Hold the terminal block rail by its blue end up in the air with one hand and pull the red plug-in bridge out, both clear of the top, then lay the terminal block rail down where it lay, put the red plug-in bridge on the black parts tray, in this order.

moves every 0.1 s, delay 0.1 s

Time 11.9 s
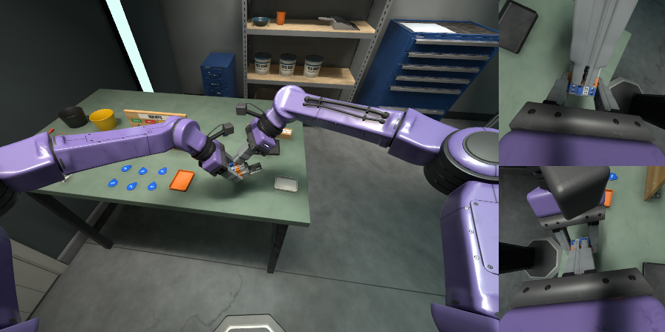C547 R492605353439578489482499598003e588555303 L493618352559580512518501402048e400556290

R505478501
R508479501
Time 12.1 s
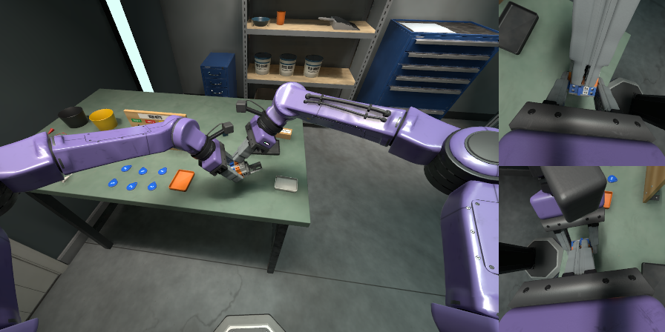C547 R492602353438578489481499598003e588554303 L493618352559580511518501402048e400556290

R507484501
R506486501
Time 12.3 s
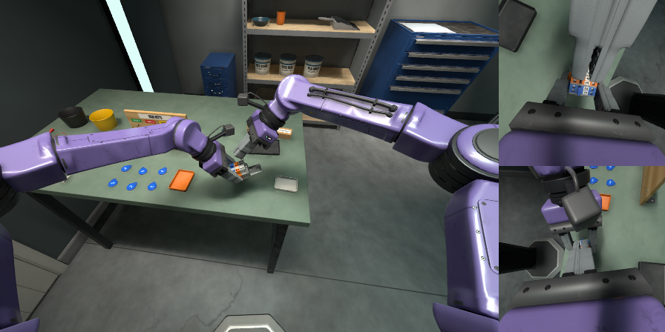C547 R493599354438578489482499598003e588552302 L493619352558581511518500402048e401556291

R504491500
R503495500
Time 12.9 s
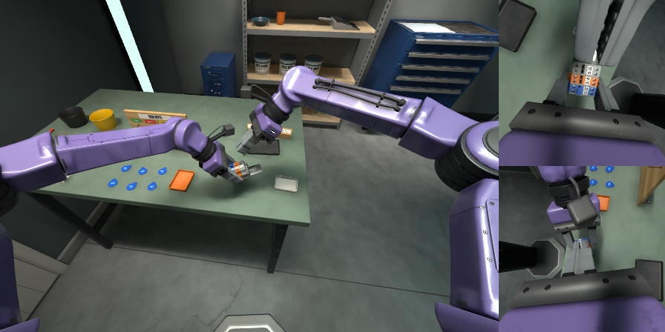C547 R495595354438578489481499598003e589551301 L493619352558581511519500402048e401556291

R501501503500501500500 L500501500500499501500
R505502508500504500500 L500504500499498503500
R511505518500508501500 L501510500498495506500
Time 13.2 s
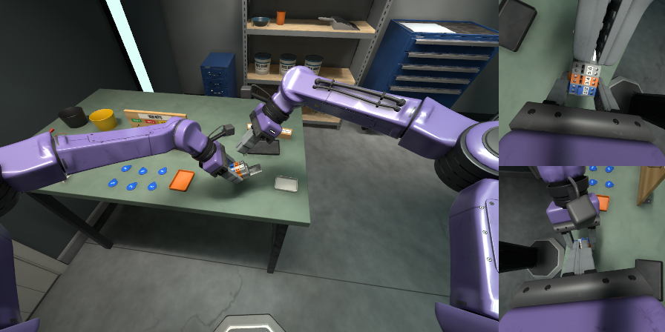C547 R495595354438578489482499598003e589551301 L493619352557581511519500402048e401556291

R519507530500513501500e505505500 L502517500497492510500
R525511542500518500500e504508501 L502523499496489514500
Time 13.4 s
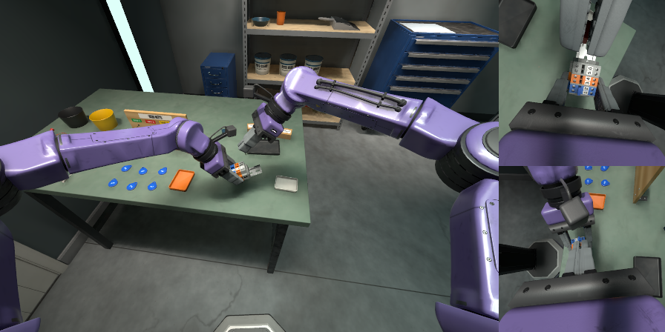C547 R496595356438578491485499599003e589551301 L493621352555582511521500402048e402555291

R528514549500521500500e502509502 L502526499495488516500
R528517552500523500500e499508503 L502529499495487517500
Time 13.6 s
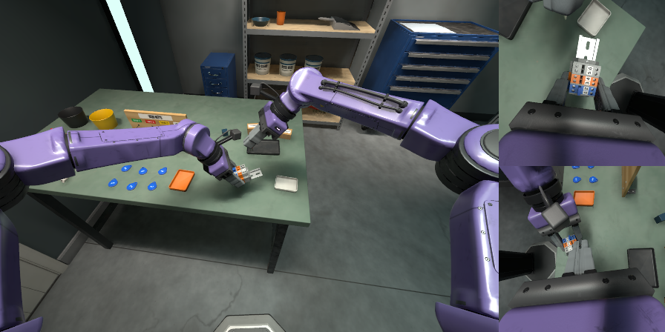C547 R501597364437578498497500600003e590552301 L493625352547587512528499404048e405553293

R526519553501524500500e496507504 L501532499496488516500
R522521552501524500500e492508506 L500532499497490513500
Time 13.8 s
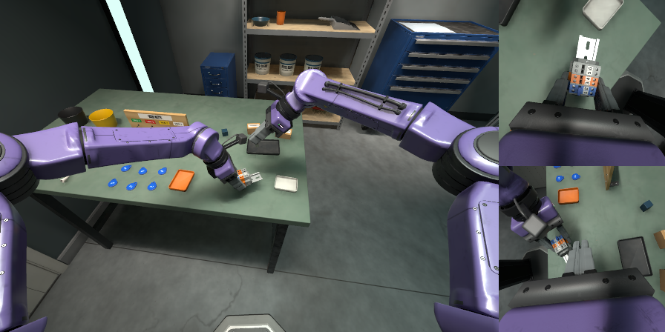C547 R504599371437578504506500600003e590554302 L493629352540591513533499406048e410550295

R519523551501524500500e488509507 L500528500
R516525550501525500500e484509509 L500521500
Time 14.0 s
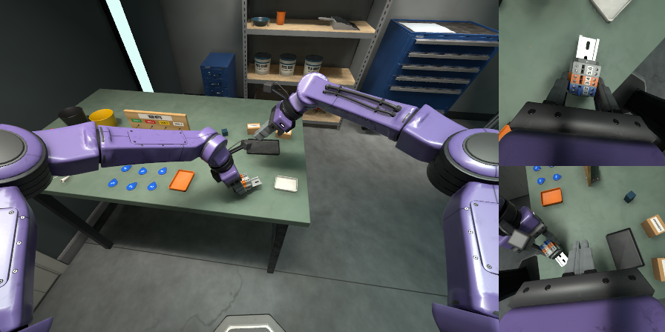C547 R509604381438577514522500597003e589555303 L493635352530595513540500408048e416549297

R512528548501525500500e481511509 L500516500
R510529546501525499500e477512510 L500510499
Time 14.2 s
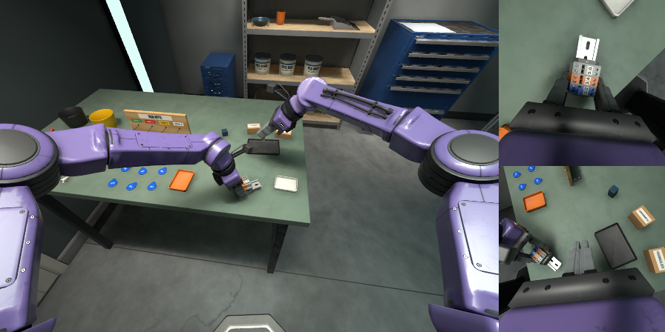C547 R511608389441578522535500594003e586557304 L493639352528595513541500409048e418550298

R507530545501524499500
R505531543501524500500 L500502500500500500540
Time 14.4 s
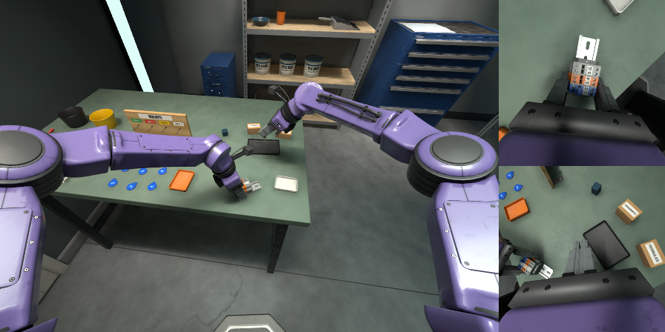C547 R513613397445578530548500588003e583559306 L494641352528595513541500409048e419551298

R503532542501524500500 L500501500500500500540
R501529537501522500500 L500501500500500500540
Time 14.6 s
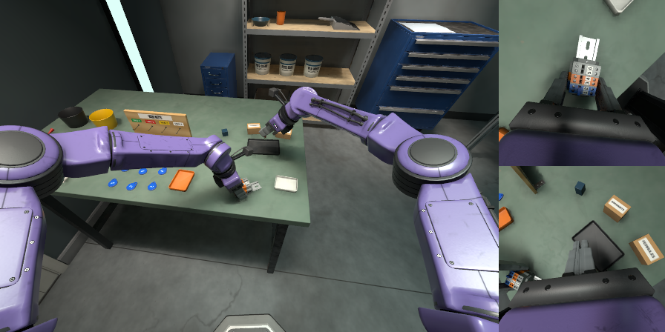C547 R514618404449578537559500581003e578562308 L494641352528595513541500409069e419551299

R500523529501517500500 L500500500500500500510
R500515519501511500500
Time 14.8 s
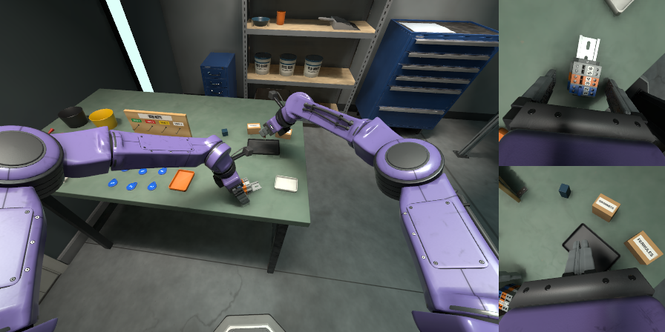C547 R514623410454578543568500573003e572565309 L494641352528595513541500409094e419551298

R500507510501506500500
hold
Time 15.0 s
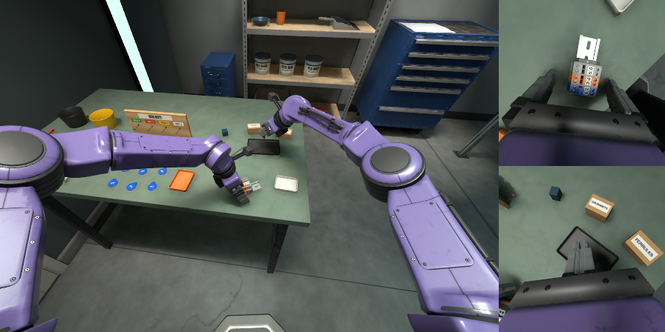C547 R514625413457578546572500569003e567568310 L494641352528595513541500409094e419551298

R499501501
hold
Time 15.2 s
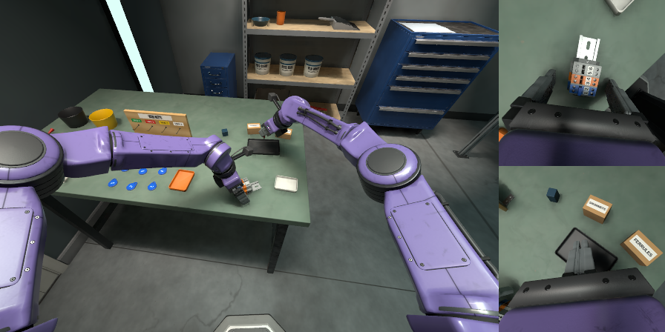C547 R514626413457577547573500568003e566569310 L494641352528595513541500409094e419551299

hold
hold
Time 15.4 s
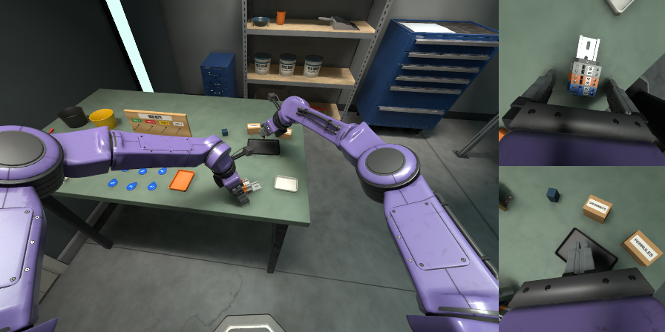C547 R514626413457577547573499568003e566569310 L494641352528595513541500409094e419551299

hold
R500502499 L498495499
R500505499 L497490498
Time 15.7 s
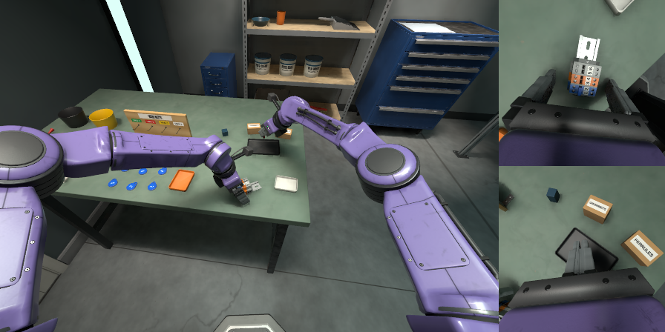C547 R514626413457577547573499568003e566569310 L494641352528595513541500409094e419551299

R500511500 L493478497
R500516500 L490468495
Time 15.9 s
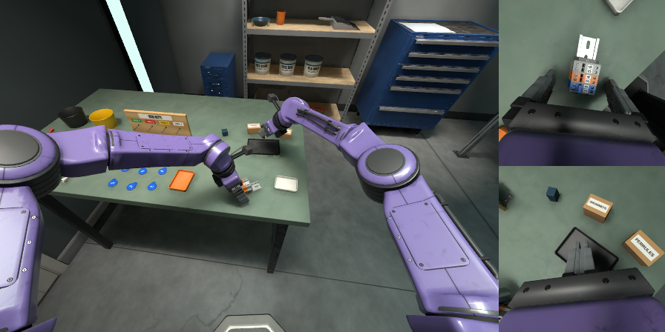C547 R514627413457578547573500568003e566569310 L493639352528595513541500409094e418551298

R500519500 L486457490
R500518500500500499500 L485451485
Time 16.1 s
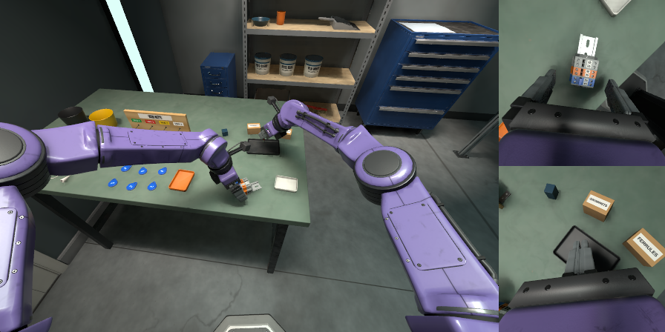C547 R514630413457578546573500568003e565570310 L491634351528595513541500409094e416548296

R500515499 L484452482
R500510499 L485457481
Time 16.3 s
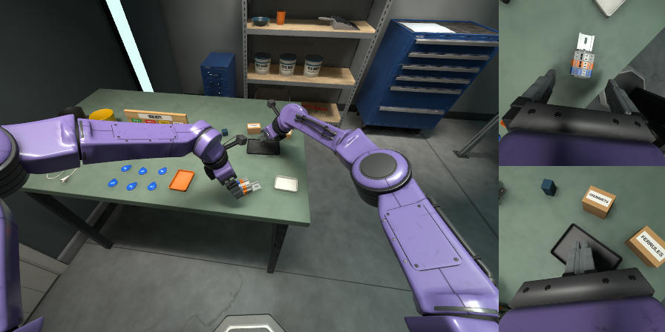C547 R514633413458578546573499568003e565572310 L489626349528595513541501409094e413545293

R500508499 L488468484
R500506500 L492478489
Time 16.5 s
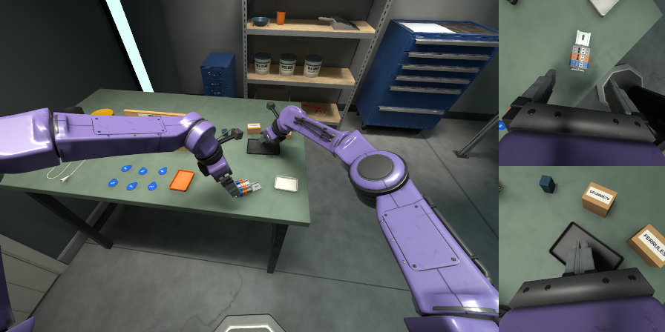C547 R514634413458578546573499568003e564573310 L486619346528595514541501409094e409541290

L496488494
R500502501
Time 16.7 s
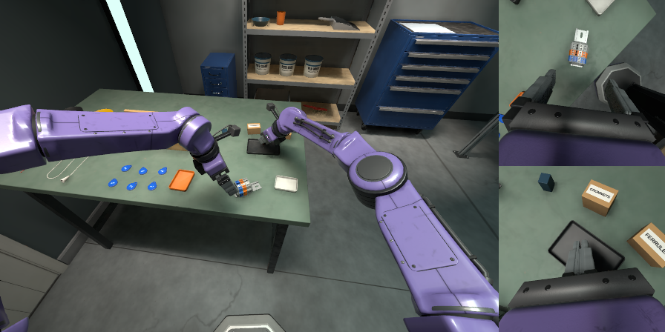C547 R514635413458578546573499568003e564574310 L485615344528595513541501409094e407539287

hold
hold
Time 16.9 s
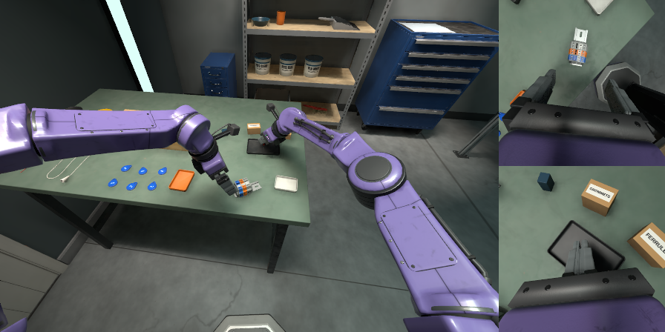C547 R514636413458578546573499568003e564574310 L485615343528595513541500409094e406539286

hold
R500500499499500500515
hold
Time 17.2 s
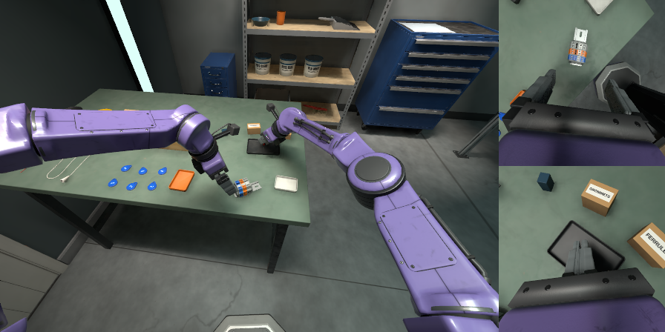C547 R514636413458578546573499568003e563575310 L485614343528595513541500409094e406538286

hold
R500500500
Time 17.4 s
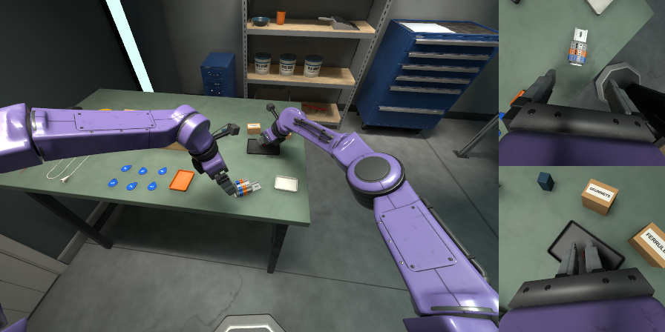C547 R514636413458578546573499568018e563575310 L485614343528595513541500409094e406538286

R500499500
R500494500
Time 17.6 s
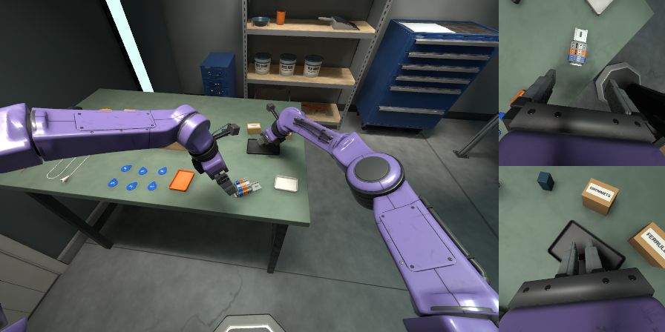C547 R514636413458578546573500568018e563575310 L485614343528595513541500409094e406538286

R501488500
R503478498
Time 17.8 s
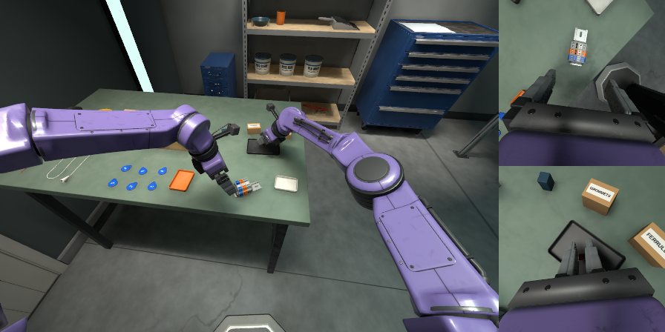C547 R514635413458578546573500568018e563575310 L485614343528595513541500409094e406538286

R505469495500500500540
R510459488501500500540
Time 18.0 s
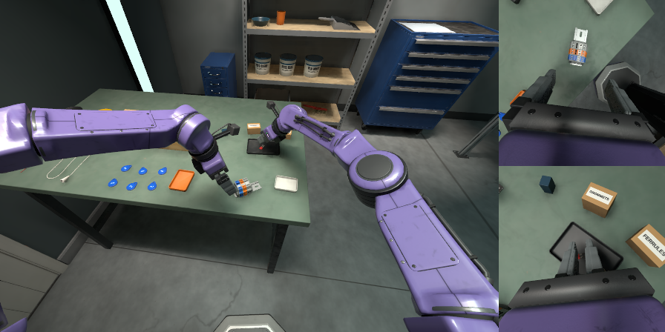C547 R514633413458578546573500568018e564573310 L485615343528595513541500409094e406538286

R516453481500500500540
R519453477500500500540e534446485
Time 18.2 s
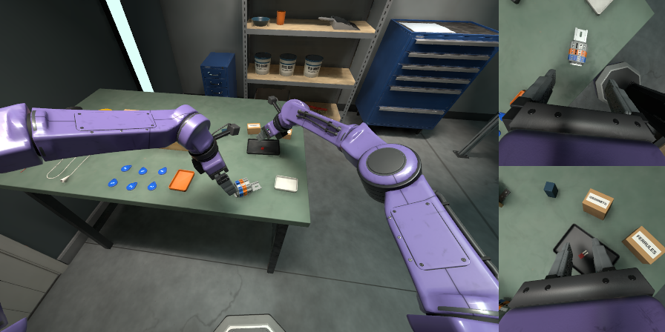C547 R515627412458578546573499568054e568567309 L485615343528595513541500409094e406538286

R520456477e526449483
R516467481e517459484
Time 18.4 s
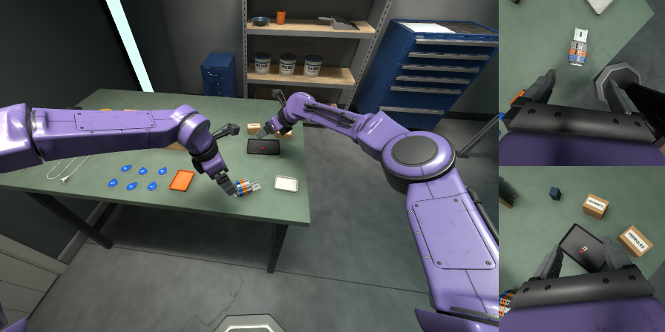C547 R517621409458578547573499568076e574558307 L485615343528595513541500409094e406538286

R512477487e510472488
R507488493
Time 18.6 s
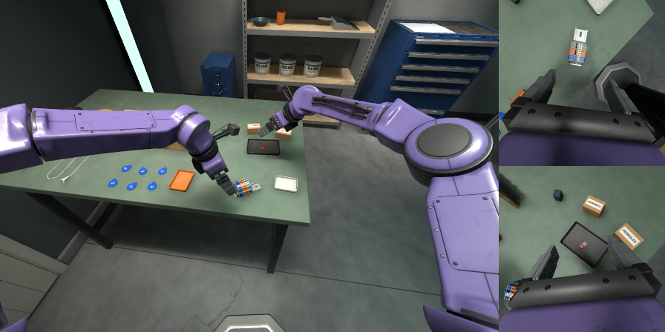C547 R521612405458578547574499568094e577551305 L485615344528595513541500409094e406539286

R503494497
hold
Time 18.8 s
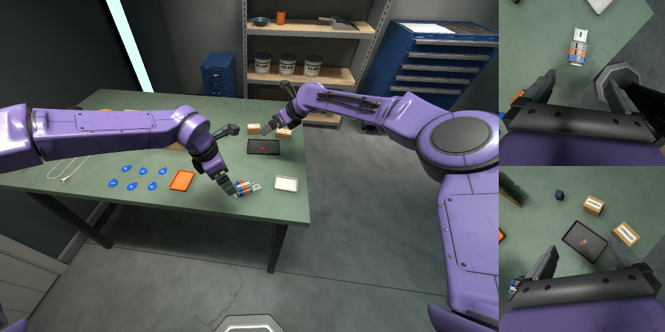C547 R522610404458578547574499568094e579547303 L485615344528595513541500409094e406539286

hold
hold
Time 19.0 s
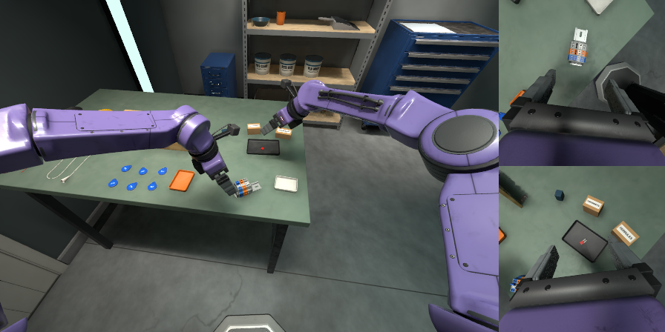C547 R523609403458578546574499568094e579547303 L485615343528595513541500409094e406539286

hold
hold
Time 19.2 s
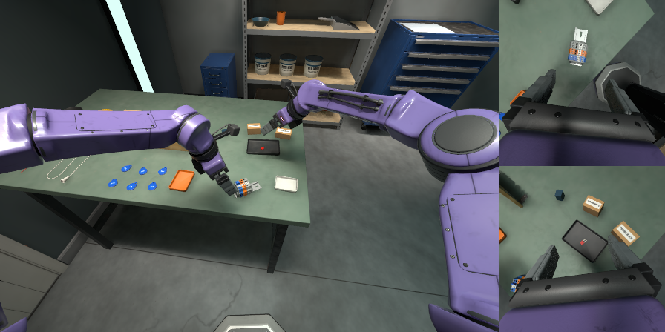C547 R523609403458578546573499568094e579547303 L485615343528595513541500409094e406539286

hold
hold
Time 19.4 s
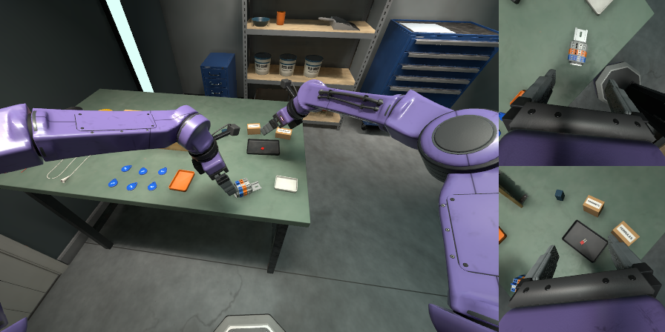C547 R523609403458578546573499568094e579547303 L485615343528595513541500409094e406539286

hold
hold
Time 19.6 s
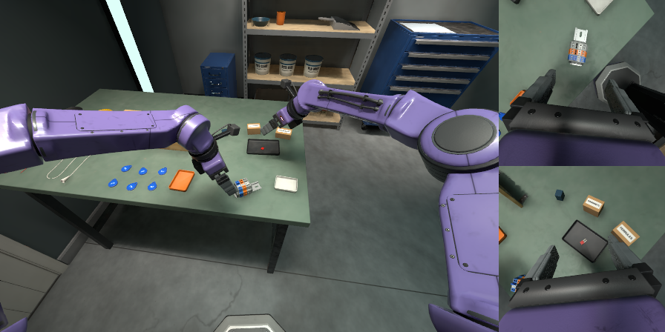C547 R523609403458578546573499568094e579547303 L485615343528595513541500409094e406539286

done
